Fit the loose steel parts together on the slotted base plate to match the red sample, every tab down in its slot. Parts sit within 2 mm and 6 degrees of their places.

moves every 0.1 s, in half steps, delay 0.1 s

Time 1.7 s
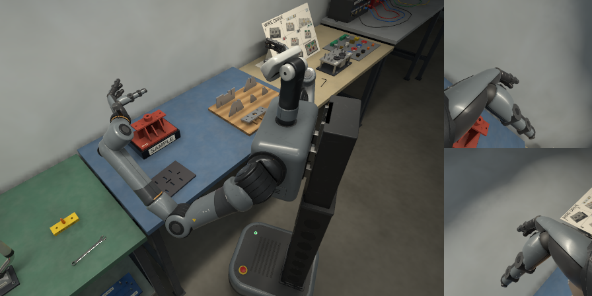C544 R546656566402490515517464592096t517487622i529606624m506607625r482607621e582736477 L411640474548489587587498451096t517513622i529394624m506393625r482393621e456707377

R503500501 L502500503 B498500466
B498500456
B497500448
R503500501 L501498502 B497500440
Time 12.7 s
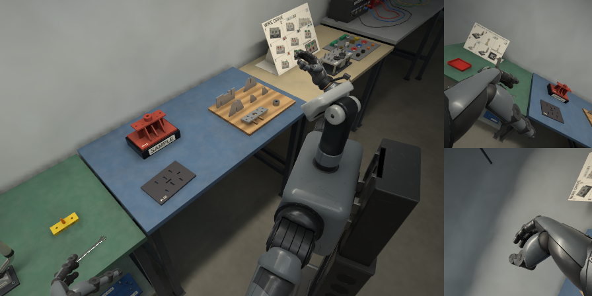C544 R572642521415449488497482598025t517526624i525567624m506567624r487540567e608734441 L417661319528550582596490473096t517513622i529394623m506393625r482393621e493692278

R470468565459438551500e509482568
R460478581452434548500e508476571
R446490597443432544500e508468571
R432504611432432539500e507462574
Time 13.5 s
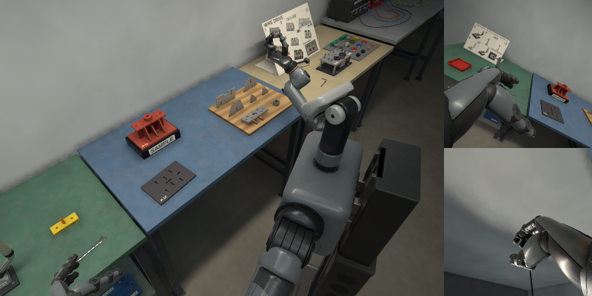C544 R550637561479402508415522549025t517526624i525567624m506567624r487540567e611721472 L417661319528550582596490473096t517513622i529394623m506393625r482393621e494692278

R377622630391454509500e505424573
R392646620383464504500e504414569
R413652602381478501500e503406563
R428634569386488500500e499402558
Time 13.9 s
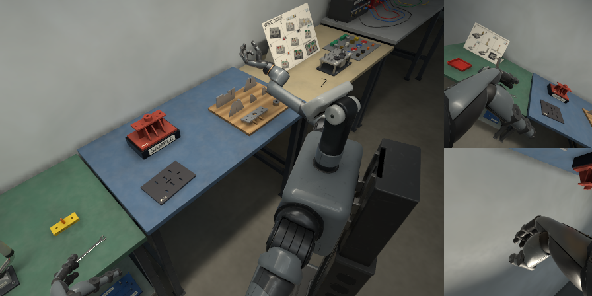C544 R524662591474431568405530494025t517526624i525567624m506567624r487540567e610706487 L417661319528550582596490473096t517513622i529394623m506393625r482393621e493692278

R438604529396494501500e496406548
R443578497407498501500e495412537 L499500498
R457560482416508502500e494414530
R475552476423516502500e495414525
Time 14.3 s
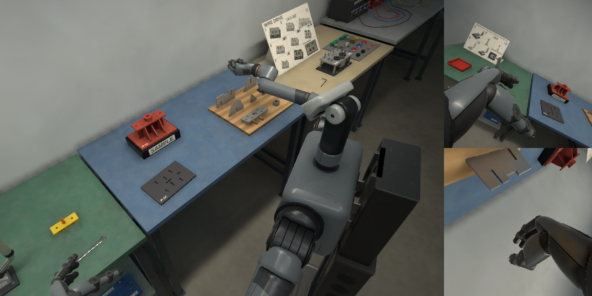C544 R510688601470495595405514471025t517526624i525567624m506567624r487540567e608688497 L417661319528550582596490473096t517513622i529394623m506393625r482393621e493692278

R497548481429524501500e496416517
R516546485435532502500e496418512
R533540488442540502500e497420509
R549534492446544502500e499428503 Le502500499
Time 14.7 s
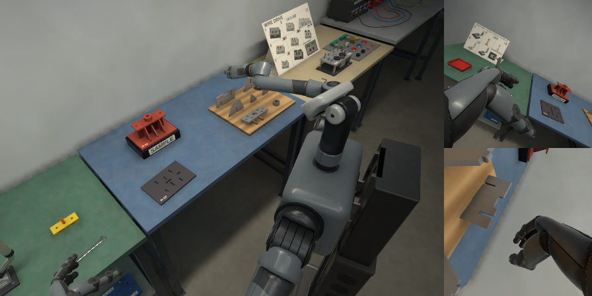C544 R508700596485544589401499484025t517526624i525567624m506567624r487540567e607672501 L417661319528550582596490473096t517513622i529394623m506393625r482393621e493692278

R562524496454548503500e501432497
R567518497460550505500e501440494
R572512501467552505500e503444491
R572506501473552506500e502450492
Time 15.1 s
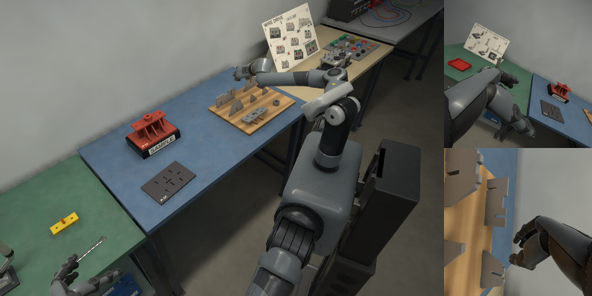C544 R522707595511572569402497519025t517526624i525567624m506567624r487540567e607658501 L417661319528550582596490473096t517513622i529394623m506393625r482393621e493692278

R570502502480548506500e503460491
R568498501484544505500e503464491
R563498502486542504500e502470492
R553494501491536504500
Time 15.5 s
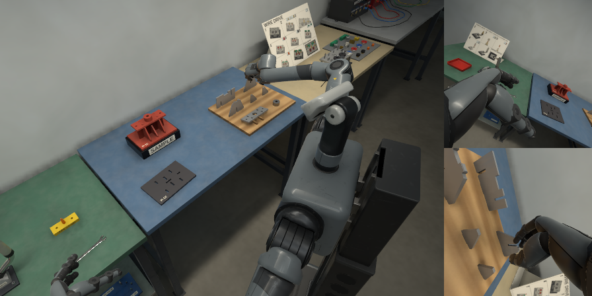C544 R537708595529583548415499553025t517526624i525567624m506567624r487540567e608648499 L417661319528550582596490473096t517513622i529394623m506393625r482393621e493692278

R545494499493530504500 L500500500
R536496500495522503500
R526498500497516502500
R514498500
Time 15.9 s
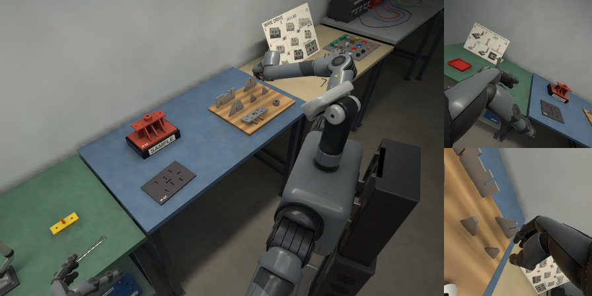C544 R548707595535586536429500571025t517526624i525567624m506567624r487540567e608643497 L417661319528550582596490473096t517513622i529394623m506393625r482393621e494692278

hold
hold
hold
R498508501
R498520504
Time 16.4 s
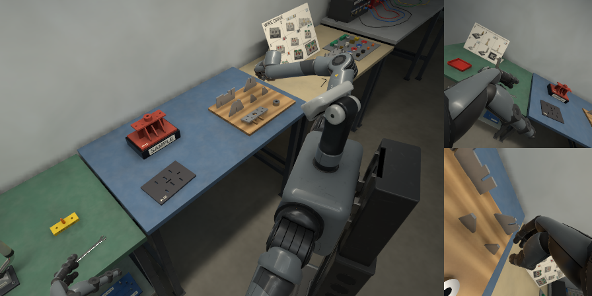C544 R550707595536587534432500573025t517526624i525567624m506567624r487540567e608642497 L417661319528550582596490473096t517513622i529394623m506393625r482393621e494692278

R497540507502500499500
R497556509
R498560508
R499554506
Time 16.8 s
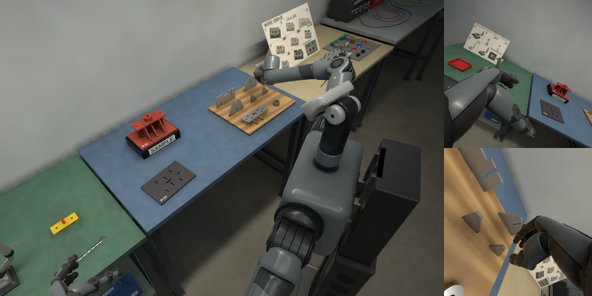C544 R549715596537586535432500573025t517526624i525567624m506567624r487540567e608648499 L417661319528550582596490473096t517513622i529394623m506393625r482393621e494692278

R498544501
R499538498t500504500i500498500m500497500
R502532499t500506500i500496500m500495500
R503524501t500506500
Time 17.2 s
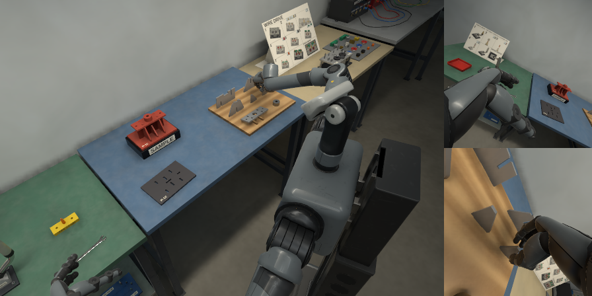C544 R548725596537586535432500573024t517527624i525567624m506567624r487540567e607655500 L417661319528550582596490473096t517513622i529394623m506393625r482393621e494692278

R500514500t500505500i500496500m500495500
Rt500505500i500496500m500495500
Rt500505500i500496500m500495500
Rt500505500i500496500m500495500
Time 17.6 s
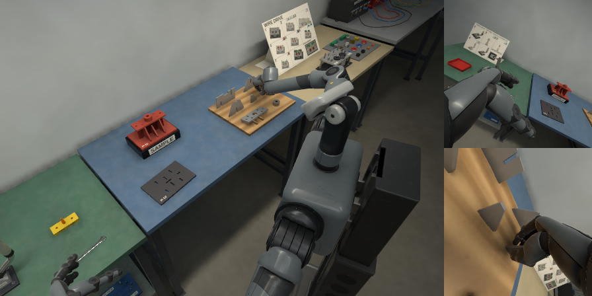C544 R549729596537586535432500573011t517534624i525562624m506560625r487540567e607657501 L417661319528550582596490473096t517513622i529394623m506393625r482393621e494692278

Rt500505500i500496500m500495500
Rt500501500i500496501m500499500
Rt500500499i500496500
Ri499494500m500501499
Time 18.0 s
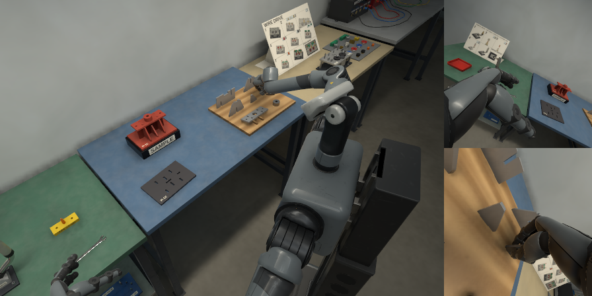C544 R549728596537586535432500573004t517537625i524557625m506557625r487540567e607657501 L417661319528550582596490473096t517513622i529394623m506393625r482393621e494692278

Rt501512497i500496498m500495498
Rt503527489i499489495m500488494r500500498
R500494500t506539480i499483491m500482490r500500497
R500488500t506540478i498480490m500480489r500500497
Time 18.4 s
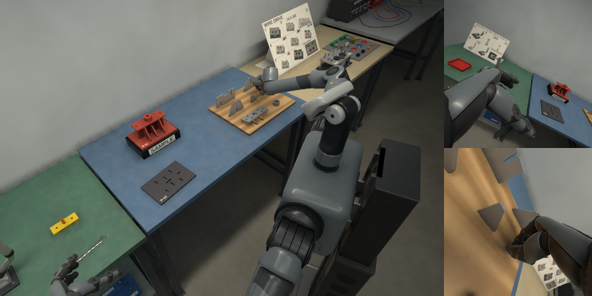C544 R549729596537586535432500573001t517538624i524556625m506556624r487540566e607657501 L417661319528550582596490473096t517513622i529394623m506393625r482393621e494692278

R500478500i498479490r500500497
R500472500r500500497
R500468500t508538478r500500497
R500470500m500480488r500500497
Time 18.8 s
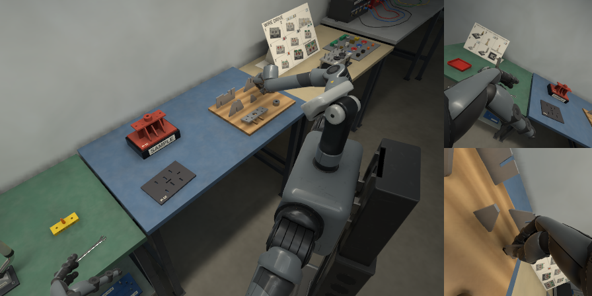C544 R549725597537586535432500573000t514540623i524556625m506556625r487540562e608655500 L417661319528550582596490473096t517513622i529394623m506393625r482393621e494692278

R500478500
R500486500t510538479r500501497
R500492500
hold
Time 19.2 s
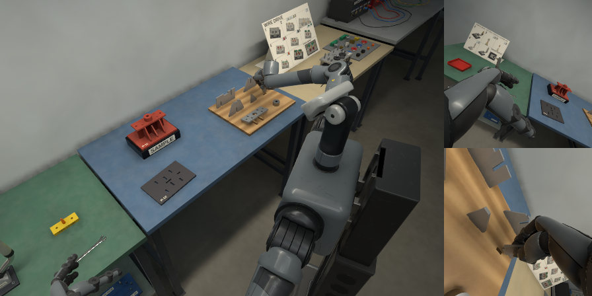C544 R549720597537586535432499573000t514540623i524556625m506556625r487540559e608652500 L417661319528550582596490473096t517513622i529394623m506393625r482393621e494692278

Rt510538479r500501499
hold
R499498498
R499490498
R499476498
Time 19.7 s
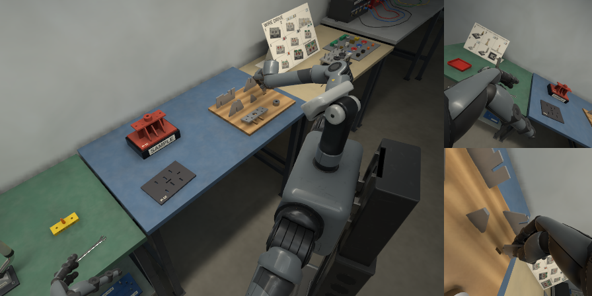C544 R549719596537586535432500573000t514540623i524556625m506556625r487542557e608652500 L417661319528550582596490473096t517513622i529394623m506393625r482393621e494692278

R495454492500496500500t511538479m500479487r500501499
R485440481502494499500
R467446457502486499500
R449460436502480499500
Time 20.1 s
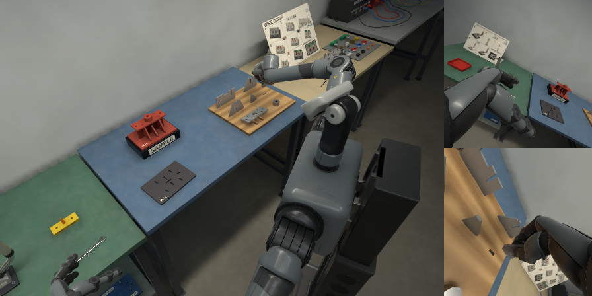C544 R546710594536586537429499571000t515540623i524556625m506556625r486543556e608646498 L417661319528550582596490473096t517513622i529394623m506393625r482393621e494692278

R439478421503476501500
R432494413503472501500
R431502412502470499500
R429500413500470500500
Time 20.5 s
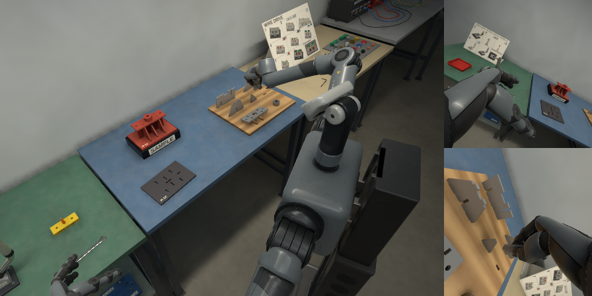C544 R532706576528585545417498555000t515540623i524556625m506556625r486543556e609635493 L417661319528550582596490473096t517513622i529394623m506393625r482393621e494692278

R431500412501472502500
R431500412501472502500
R431500412503472501500
R429500413503470501500
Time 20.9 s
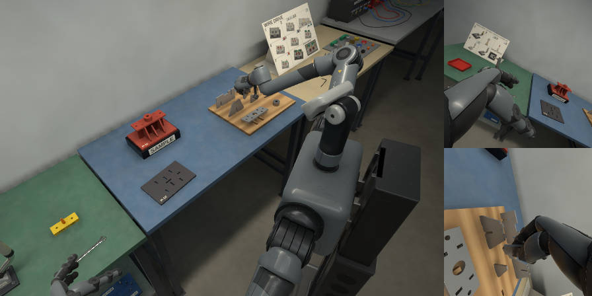C544 R517706558518584551407497537000t515540623i524556625m506556625r486543556e609632492 L417661319528550582596490473096t517513622i529394623m506393625r482393621e494692278

R430500414501470502500t511538479m500479487
R430500414501470502500
R432500413501472502500
R432500413501472502500
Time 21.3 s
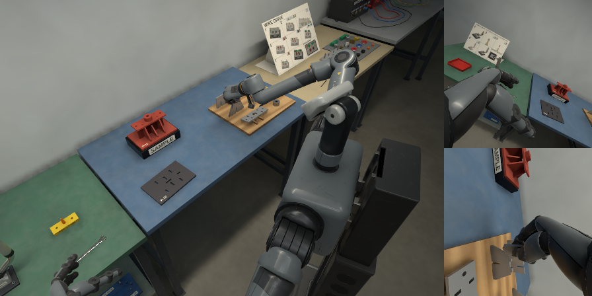C544 R502706539505583555401496516000t516540623i524556625m506555625r486543556e608638495 L417661319528550582596490473096t517513622i529394623m506393625r482393621e494692278

R429500413501470502500e477574531
R429500413501470502500e472578530
R429498413501470502500e463576527
R432500413501470502500
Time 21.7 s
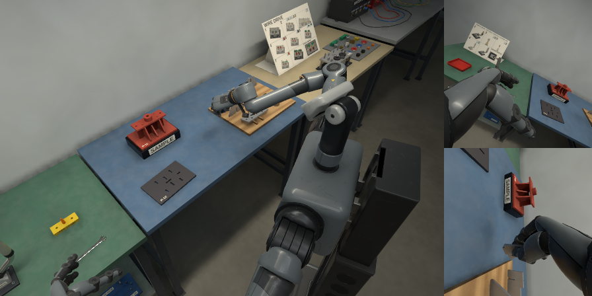C544 R486706520493582556400495494000t516540623i524556625m506555624r486543556e604653501 L417661319528550582596490473096t517513622i529394623m506393625r482393621e493692278

R430500414502470503500
R430500414502470503500
R430498414502472503500
R432498413502472503500
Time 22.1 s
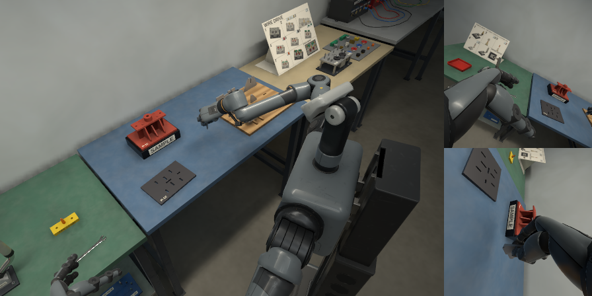C544 R471706501479581555404494472000t516540623i524556625m506555624r486543556e593669505 L417661319528550582596490473096t517513622i529394623m506393625r482393621e493692278

R432500413501470502500
R430500414501470502500
R430500414501470504500
R431500416501470504500
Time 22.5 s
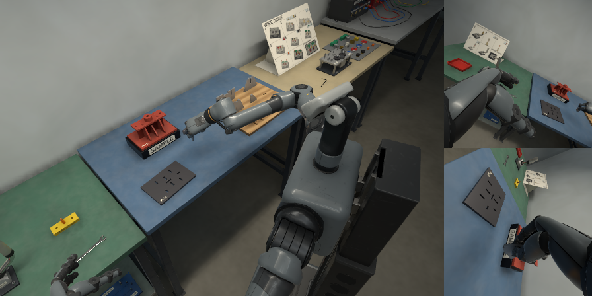C544 R455706482467580550412493453000t516540623i524556625m506555624r486543556e576679505 L417661319528550582596490473096t517513622i529394623m506393625r482393621e493692278

R431498416501470504500e424514482
R431498416501472504500e422508479
R433502415499472503500
R435508418499472503500t511538479i498478489
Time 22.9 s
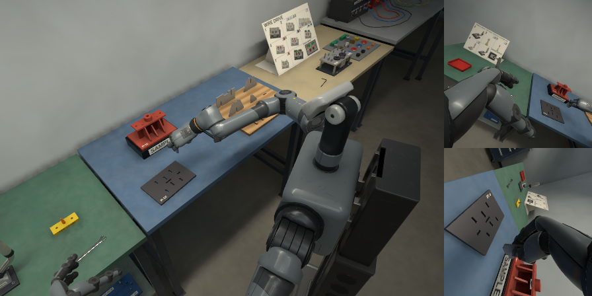C544 R440706463455579542424492435000t516540623i524556625m506555624r486543556e559683501 L417661319528550582596490473096t517513622i529394623m506393625r482393621e494692278

R444526432499476503500
R456550447499482503500
R472566468499488503500
R489568486499494503500
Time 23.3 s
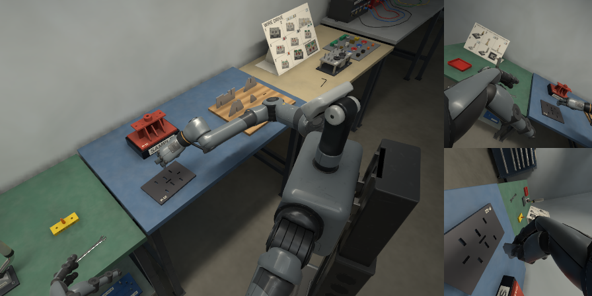C544 R428713449448578535436492424000t518539624i524557625m506553624r486543556e546686495 L417661319528550582596490473096t517513622i529394623m506393625r482393621e493692278

R499554498
R503534501
R501514502
hold
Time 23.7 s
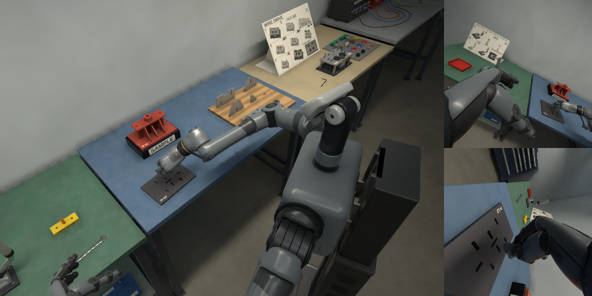C544 R428724448447578534437491423000t520539624i524557625m506552623r486543556e546692492 L417661319528550582596490473096t517513622i529394623m506393625r482393621e493692278

R500500500t506538479i498476488m500484489
hold
R501498502
R501490502
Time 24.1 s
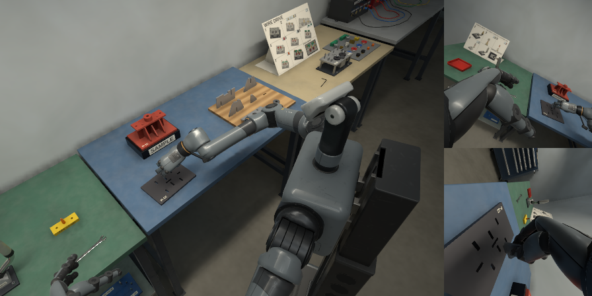C544 R428724448447578534437491423000t519539624i524557625m506552623r486543556e546693492 L417661319528550582596490473096t517513622i529394623m506393625r482393621e493692278

R500482500501498497500
R501482497503492493500
R501486497508486490500
R502492499510484486500
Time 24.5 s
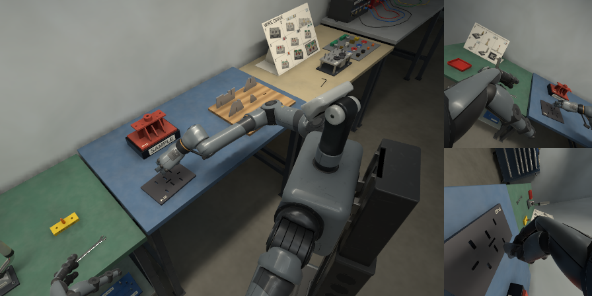C544 R428721448448579533440494420000t519539624i524557625m506552623r486543556e545690493 L417661319528550582596490473096t517513622i529394623m506393625r482393621e493692278

R502498499511482483500t505538479m500484490
R501500497512482485500
R501502497511484488500
R501508497507490493500
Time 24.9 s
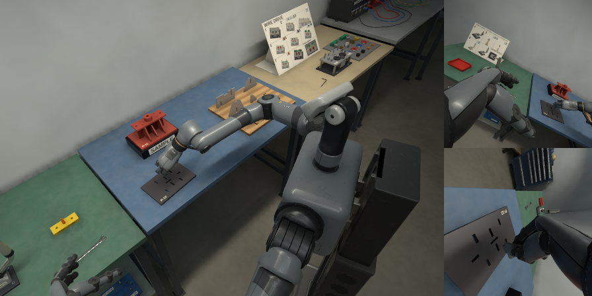C544 R428721448452581534451507413000t519539624i524557625m506552623r486543556e541682493 L417661319528550582596490473096t517513622i529394623m506393625r482393621e493692278

R500514500
R501512502
hold
hold
